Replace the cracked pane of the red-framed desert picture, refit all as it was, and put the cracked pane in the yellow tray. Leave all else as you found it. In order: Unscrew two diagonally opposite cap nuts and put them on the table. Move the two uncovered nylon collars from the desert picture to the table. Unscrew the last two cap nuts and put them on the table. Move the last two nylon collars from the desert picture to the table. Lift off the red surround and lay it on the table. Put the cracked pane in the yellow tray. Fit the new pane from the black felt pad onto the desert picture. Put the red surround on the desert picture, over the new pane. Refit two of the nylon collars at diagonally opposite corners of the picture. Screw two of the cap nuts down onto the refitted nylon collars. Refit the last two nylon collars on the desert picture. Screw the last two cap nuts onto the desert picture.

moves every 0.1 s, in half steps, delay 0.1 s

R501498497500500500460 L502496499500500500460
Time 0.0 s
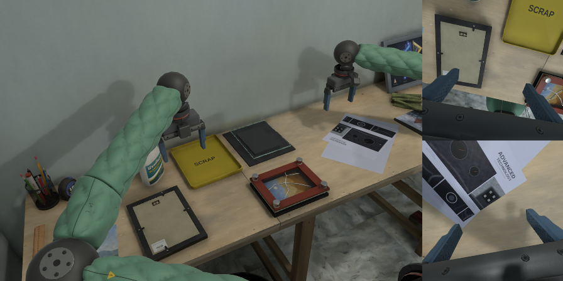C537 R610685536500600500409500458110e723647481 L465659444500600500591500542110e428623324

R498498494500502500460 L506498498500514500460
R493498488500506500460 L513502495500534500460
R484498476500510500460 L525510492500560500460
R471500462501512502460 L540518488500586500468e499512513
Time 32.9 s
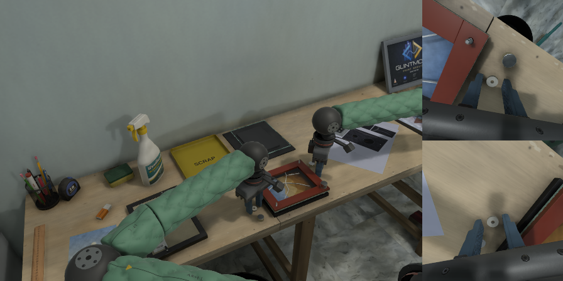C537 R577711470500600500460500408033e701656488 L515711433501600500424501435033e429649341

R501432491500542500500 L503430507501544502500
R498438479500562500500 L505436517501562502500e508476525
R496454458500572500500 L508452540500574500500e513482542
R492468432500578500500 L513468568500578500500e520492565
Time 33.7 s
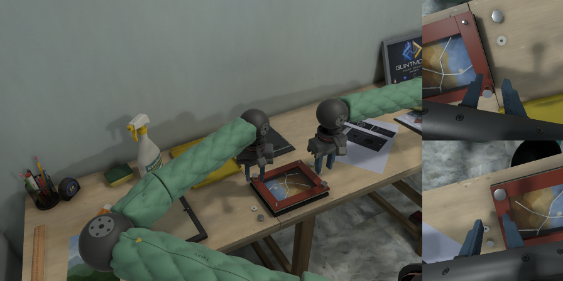C537 R573694450500600500403500477033e691646490 L518694453501600499403501523033e436642360

R498502468500534500500 L507502527503534501500e511510528
R500500485498516501500 Le505506513
L501496502500504500500
L501500497500500500500
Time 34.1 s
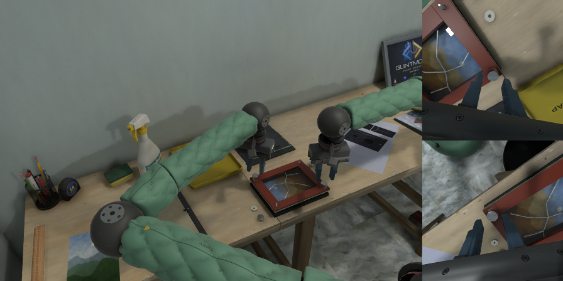C537 R573694444500600500400500498033e689646490 L519694459500600500410500543033e437642363

L502496499
hold
R502500499 L502498499
R502508499 L501508497
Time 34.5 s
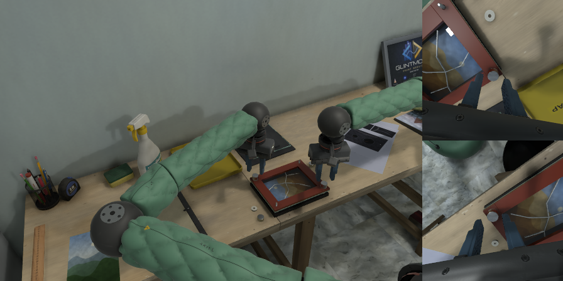C537 R573695444500600500400500498033e689646490 L519695459500600500410500543033e437642363

R501518497 L499518498
R501524497 L499524498
R501524497 L500526500
R502518499 L502520499
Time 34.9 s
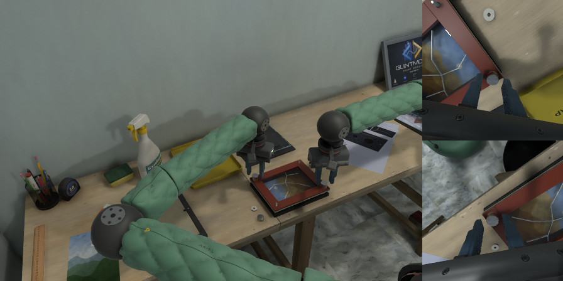C537 R573699444500600500400500498033e689649490 L519699459500600500410500543033e437644363

R502510499502500499467 L502510499500500500467
R502504499
R501500497500500500500
hold
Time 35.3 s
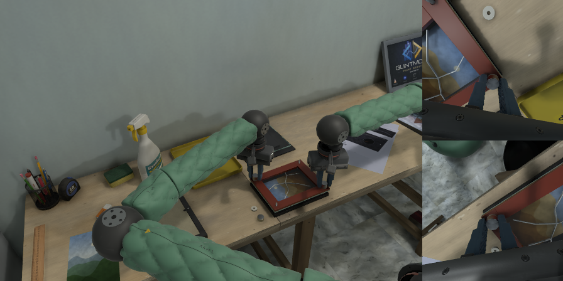C537 R573701444500600501400500498020e689650491 L519702459500600500410500543021e437646363

R501498497500492500500 L502496499500492500500
R501498497500454500500 L502496499500454500500
R501498497500412500500 L502496499500412500500e502502506
R501498497500390500500 L501496497500390500500
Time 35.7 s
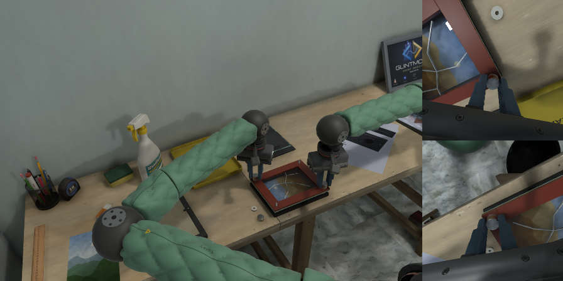C537 R573701444500600500406500467020e689651491 L519702459500600500401500512020e437646363

R502498499500386500500e500506500 L502496499500388500500e502502506
R502498499500384500500 L502496499500386500500
R502498499500384500500 L502496499500384500500e502500506
R502498499500386500500 L502496499500386500500
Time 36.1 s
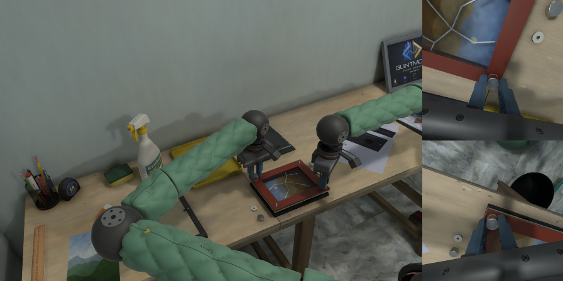C537 R573701444500600501452500412020e689651491 L519702459500600500418500443020e437646363

R502498499500386500500e503504501 L502496499500386500500e502502506
R502498499500388500500 L502496499500388500500
R502498499500386500500 L504496498500386500500e506498510
R502498499500386500500e500506500 L504496498500386500500
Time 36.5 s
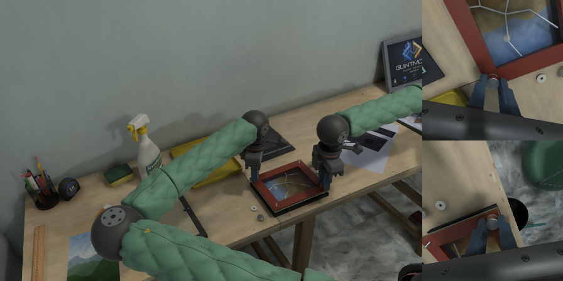C537 R573701444500600500532500405020e689651491 L519701458500600500486500401020e437645363

R502498499500384500500 L502496499500384500500
R502498499500386500500 L502496499500388500500
R502498499500386500500 L504496498500386500500
R502498499500388500500e500506500 L504496498500388500500e503504507
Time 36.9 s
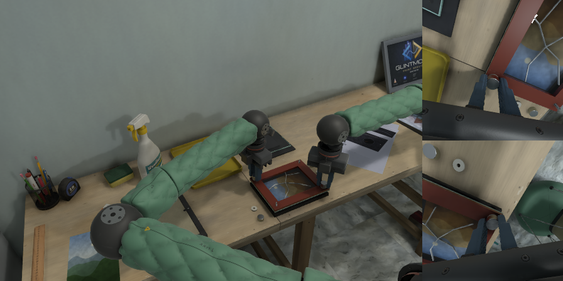C537 R573701444500600500592500461020e689652491 L519701459500600500564500423020e437644363

R502498499500388500500 L504496498500388500500
R502498499500384500500 L502496499500384500500e502496506
R502498499500384500500 L502496499500384500500
R502498499500388500500e496504500 L502496499500388500500
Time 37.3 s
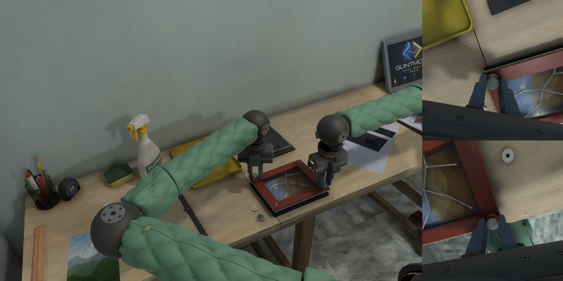C537 R573701444500600500591500541020e689652490 L519701458500600500600500495020e437643363

R502498499500386500500 L502496499500386500500e503504507
R502498499500388500500 L502496499500386500500
R501498497500384500500 L502496499500384500500e502492506
R501498497500390500510 L502498499500390500510
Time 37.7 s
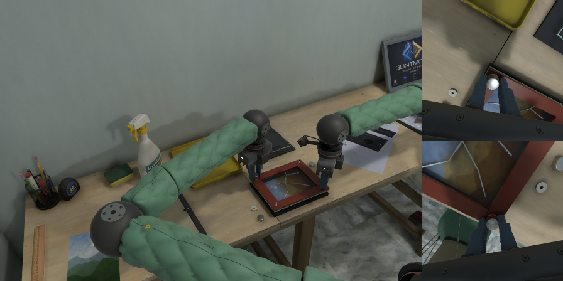C537 R573701444500600500522500598020e689652491 L519701459500600500564500577020e437642363

R501498497500426500508 L501496497500426500507
R501498497500470500500
hold
R501498497500504500500 L502498499500504500500
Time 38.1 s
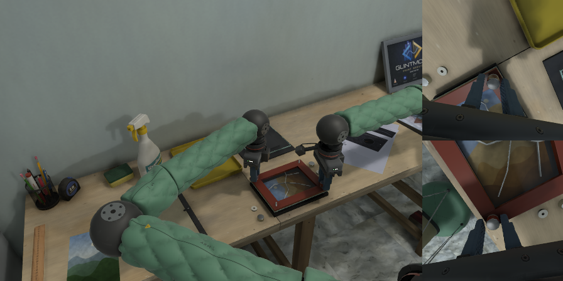C537 R573701444500600500489500599028e689653491 L519701458500600500535500594027e437642363

R502498499500542500500 L502498499500540500500
R502498499500586500500e500502500 L502498499500584500500e503504507
R502496499500610500500 L502496499500610500500
R501496497500614500500 L502496499500616500500
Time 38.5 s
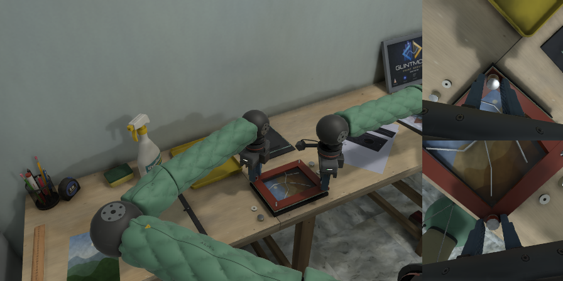C537 R573701444500600500529500596028e689653491 L519701459500600500569500572027e437642363

R502498499500614500500e502502499 L502498499500614500500e503508507
R502498499500616500500 L502498499500616500500
R502496499500612500500 L502496499500612500500
R501498497500612500500 L501498497500612500500e502512506
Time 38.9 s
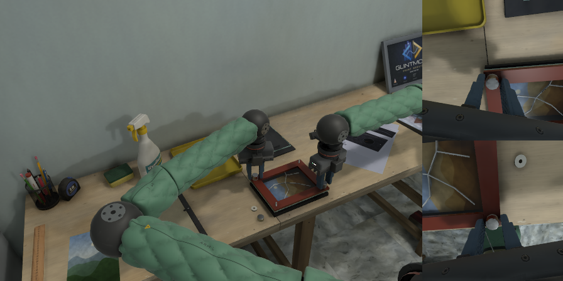C537 R573701444500600500594500534028e689652490 L519701459500600500599500488027e437643363

R502498499500616500500e497500499 L501496497500616500500
R502498499499614498500 L502496499500616500500
R502496499500614500500 L502496499500614500500
R501498497500614500500 L502500499500614500500e503510507
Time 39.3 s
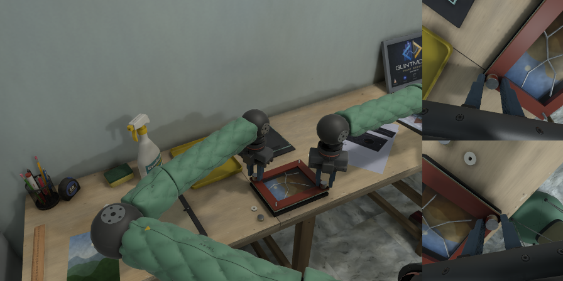C537 R573701444500600499593500462028e689652490 L519701459500600500565500424027e437644363

R501498497500612500500 L502498499500612500500
R502498499499614498500e496500502 L502496499500614500500e503502507
R502498499499614498500 L501498497500614500500
R500496500500614500500 L502496499502614499500
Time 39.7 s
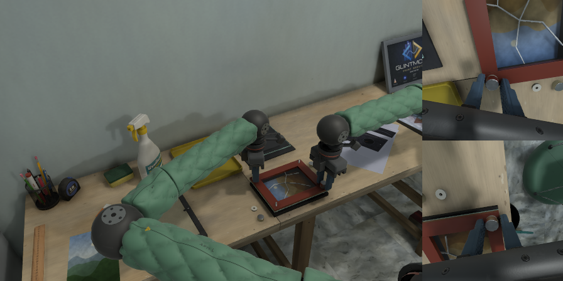C537 R573701444500600500525500403028e689651490 L519701459500600500479500402027e437644363

R501496497502616499500 L502496499502614499500e502510506
R501498497500614500500 L502496499501614502500
R502496499500616500500e500500500 L501496497501616502500e502502506
R502498499500612500500 L504498498500612500500
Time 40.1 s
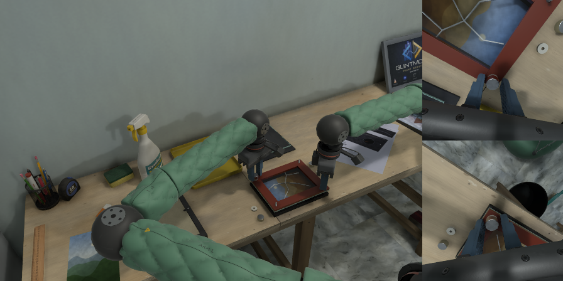C537 R573701444500600500454500411028e689651491 L519701459500600500419500442027e437645363

R502496499500612500500 L502496499500612500500
R502498499500612500500e503502501 L502498499500614500500e503510507
R502498499500612500472 L501498497500612500473
R501498497500576500500 L501496497500576500500
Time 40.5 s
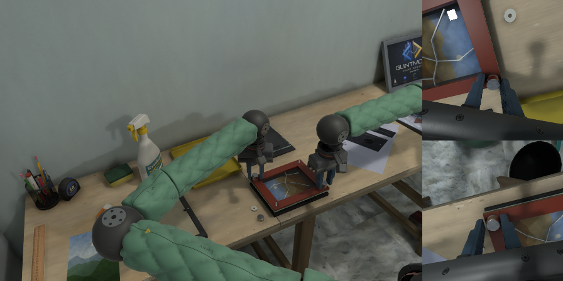C537 R573701444500600500404500473028e689650491 L519701459500600500402500520027e437646363

R501498497500534500500 L502498499500534500500
hold
hold
hold
R501498497500454500500 L502496499500452500500e502498506
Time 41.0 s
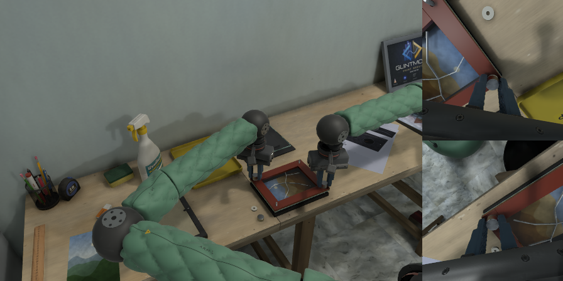C537 R573701444500600500400500498020e689650491 L519701459500600500410500544020e437647363

R501498497500408500500 L502496499500406500500
R501498497500384500500 L502496499500386500500e502500506
R501498497500382500500e498504501 L502496499500386500500
R501498497500384500500 L502496499500386500500e502498506
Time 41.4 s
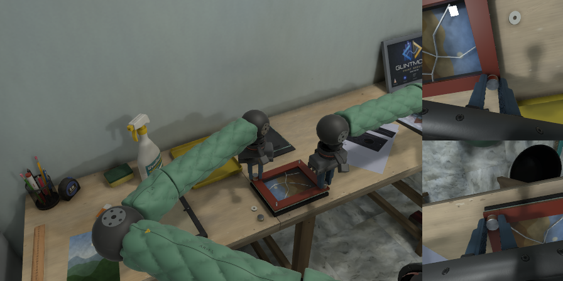C537 R573701444500600500414500449020e689651491 L519701459500600500400500492020e437646363

R501498497500384500500 L502496499500386500500
R501498497500382500500 L502496499500384500500
R501498497500384500500 L501496497500384500500e502506506
R501498497500386500500 L501496497500386500500
